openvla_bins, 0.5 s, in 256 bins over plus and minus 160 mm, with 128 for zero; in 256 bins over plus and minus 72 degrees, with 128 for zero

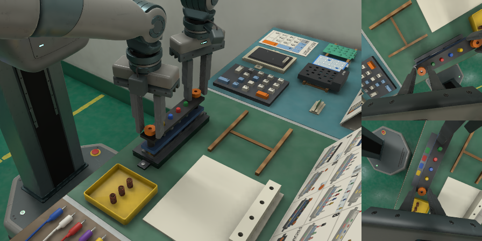R -70 19 810, 0 78 63, 93 24 -29, 38. L 39 -74 926, -1 77 64, -84 34 -43, 38. Base. Camera 622, 0 -77 -63

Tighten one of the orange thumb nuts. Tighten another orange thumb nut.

128 128 128 128 58 71 75 128 128 127 128 46 60 75 128 128 128
